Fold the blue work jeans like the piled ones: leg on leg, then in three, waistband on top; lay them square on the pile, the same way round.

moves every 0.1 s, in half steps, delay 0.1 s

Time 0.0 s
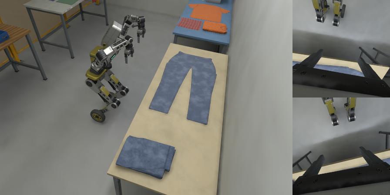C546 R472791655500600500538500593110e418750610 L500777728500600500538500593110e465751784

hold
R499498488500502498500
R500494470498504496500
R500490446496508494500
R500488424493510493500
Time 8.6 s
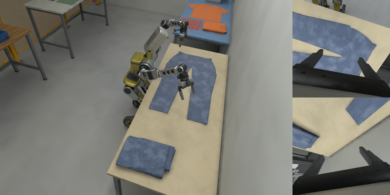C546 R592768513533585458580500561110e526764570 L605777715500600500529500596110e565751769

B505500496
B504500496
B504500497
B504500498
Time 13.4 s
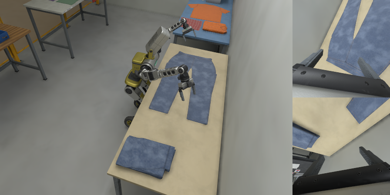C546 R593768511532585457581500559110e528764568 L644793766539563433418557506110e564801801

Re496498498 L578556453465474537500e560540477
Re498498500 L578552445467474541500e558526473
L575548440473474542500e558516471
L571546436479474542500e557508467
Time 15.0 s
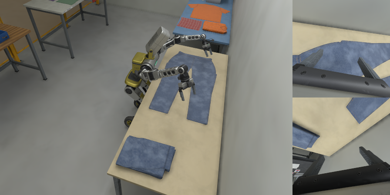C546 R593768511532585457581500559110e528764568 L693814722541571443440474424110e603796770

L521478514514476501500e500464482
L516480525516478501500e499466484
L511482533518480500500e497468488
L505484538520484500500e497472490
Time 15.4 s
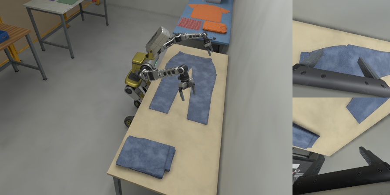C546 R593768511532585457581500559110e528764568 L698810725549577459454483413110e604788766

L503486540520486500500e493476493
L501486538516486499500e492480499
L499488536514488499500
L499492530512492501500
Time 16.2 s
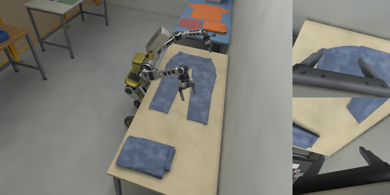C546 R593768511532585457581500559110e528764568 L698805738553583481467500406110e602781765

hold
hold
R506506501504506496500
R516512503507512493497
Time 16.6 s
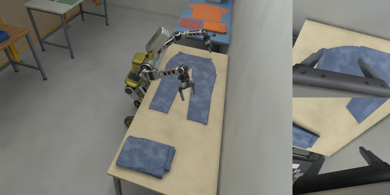C546 R593768511532585457581499559110e528764568 L698805738553583482468500405110e602781764

R526518504511518489500
R533522505515524485500
R535524505517526485500
R535524505517526485497
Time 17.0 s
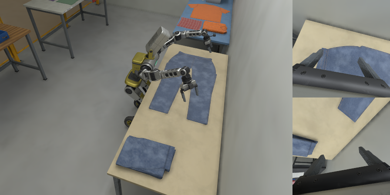C546 R598772511533586460588487545107e531765568 L698805738553583482468500405110e602781764

R535524507517526485500
R533524505517526483500
R531524505517526483500
R529524506517526485496
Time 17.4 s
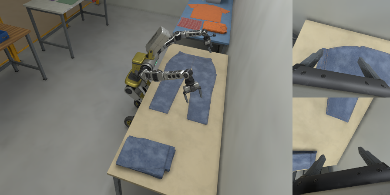C546 R606778513536586464593471524104e536768569 L698805738553583482468500405110e602781764

R531522507515526485500
R531520507515528485500
R527522506517526485500
R525522508517526483497
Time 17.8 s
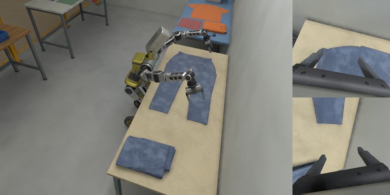C546 R612782514539586467591459501100e539770569 L698805738553583482468500405110e602781764

R525522508517526483500
R523520508517526485500
R523520510517526485500
R521518510517526485497
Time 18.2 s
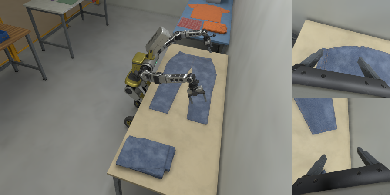C546 R617786516543585469585450481097e539772567 L698805737553583482468500405110e602781764

R517520509517528487500
R517520511517528489500
R517520511519526490500
R515518511519526490500
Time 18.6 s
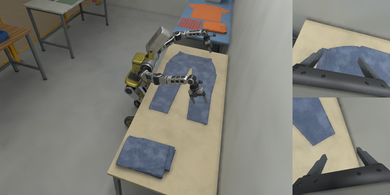C546 R621791518545584471571446455094e538774566 L698805738553583482468500405110e602781764

R515518511519528490500
R515520511519528490497
R517520511519528490500
R515518511519528490500
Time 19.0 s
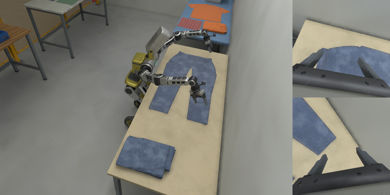C546 R624795520546585474558449436092e540776566 L698805738553583482468500405110e602781764

R515518511519528490500
R513518511519526490500
R513518511517526491500
R513516511517528491497
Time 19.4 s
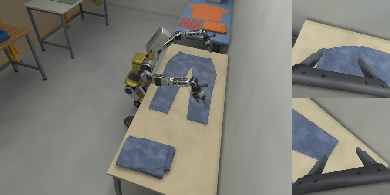C546 R628799523547585477537457418091e541777566 L698805738553583482468500405110e602781764

R513518511519528490500e498498500
R513518511519528490500e498498500
R513516513519528490500
R513516513519528490500
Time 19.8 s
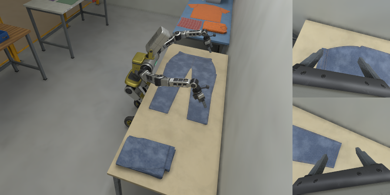C546 R631803525549585478515468407088e541777565 L698805737553583482468500405110e602781764

R511516511519528490500
R509516511519526490500
R509514511519526490500
R509514513519528488497
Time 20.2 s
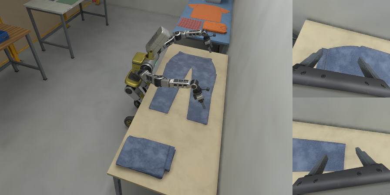C546 R633807528550584481494481402088e541779565 L698805737553583482468500405110e602781765

R509514513519528490500
R507512511519526490500
R507510511515522493500
R502508506510516495500
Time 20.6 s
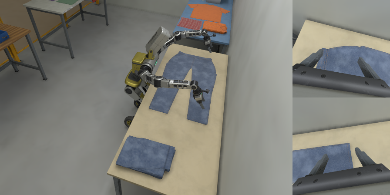C546 R635809530553583482473496404085e540780563 L698805738553583482468500405110e602781765

R502504504506508498500
R500500500502502498500
R500500500
hold
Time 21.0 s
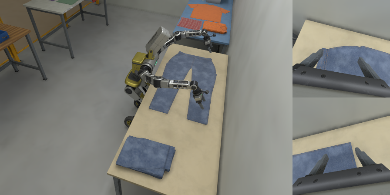C546 R635810531554582482468500405085e539780563 L698805738553583482468500405110e602781765

R500502500 L502502500500500500496
R508508497 L510510497
R515516493500500500496 L518522495500500498492
R525528488 L529538492
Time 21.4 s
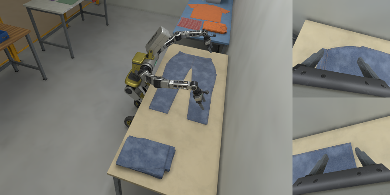C546 R636811531554582482468500405085e539780563 L699807737553583482468500405098e603781764

R529538486498500498497 L535548491500500498493
R529544486 L537556489
R527546486500500498497 L535556491500500498492
R525548488 L532556493
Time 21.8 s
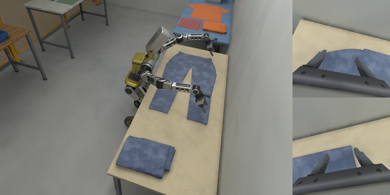C546 R642819528554582481468500405076e545784565 L707817735554582482468500405083e607786759

R525550490498500498497 L528556494500500498492
R521550490 L524558494
R517552491 L520558494498500498497
R514554495 L518560495
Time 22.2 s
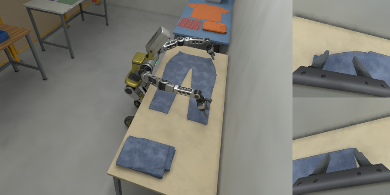C546 R647830525555581481468500405073e551791566 L712830734555581481468500405072e611792754

R512556495500500498500 L514560495500500498500
R512560495 L512562495
R510560497 L508560497
R506550500 L506550500
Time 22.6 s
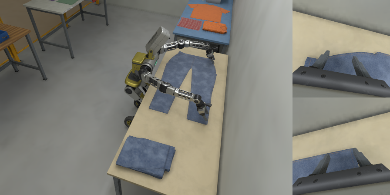C546 R649841524556581481468500405073e554797567 L715841733556581481468500405072e613799752

R502536500 L502536500
R500520500 L502518500
L500508500
L500500500
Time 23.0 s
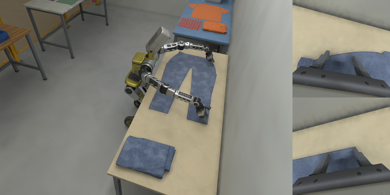C546 R650850524556581481468500405073e555801567 L716850733556581481468500405072e614803751

R500500500500500500497
R500500500500500500496
R500502500 L500502500
R500504500500500500503 L500504500
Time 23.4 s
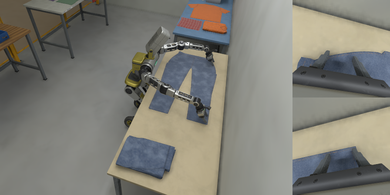C546 R650850524556581481468500405069e555802567 L716850733556581481468500405072e614803751

R500506498 L500504500
R500508500 L500504500
R502506500 L500504500
R500506500 L500506500
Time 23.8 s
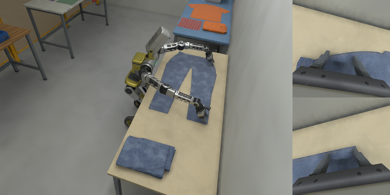C546 R650851524556581481468500405072e555802567 L716850733556581481468500405072e614804751

R500506500 L500506500
R500508500 L500506500
L500508500
R500508500 L500508500
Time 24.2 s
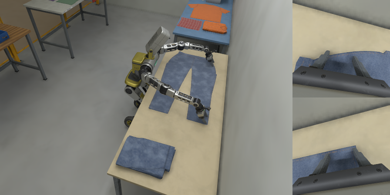C546 R650852524556581481468500405072e555803567 L716851733556581481468500405072e614804751

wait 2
L500506500
R500510500
L500508500
hold
R500512500
L500510500
R500512502500500502490 L500510498502500502490
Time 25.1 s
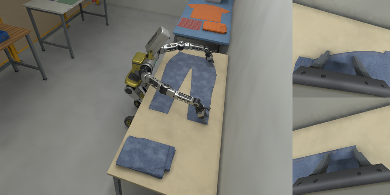C546 R650852524556580481468500405072e555803567 L716852733556580480468499405072e614805751

R500512504500500502490 L498510496502500502490
R500512504500500502492 L498510496502500502490
R500512506 L500510496
R500512506500500504490 L500510498504500502490
